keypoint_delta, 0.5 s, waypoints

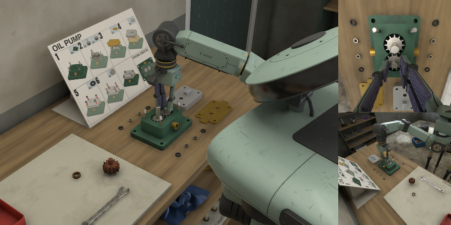R -5 755 1126, -1 100 0, -82 -1 58, 24. Base. Camera 848, 1 57 82, 100 -1 0

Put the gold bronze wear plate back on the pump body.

R535458519535501476470501523 B500500500
